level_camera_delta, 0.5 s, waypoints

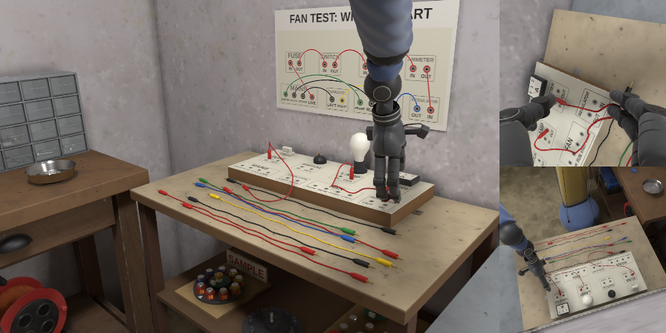R 340 386 1002, 25 92 29, -44 38 -81, 92, tips 0 -58 177, 15 56 178, -15 56 178. Base. Camera 496, -1 32 95, 100 4 0

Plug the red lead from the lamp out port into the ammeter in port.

R533511446492568530512t500494500i500506500m500507500 B500500500
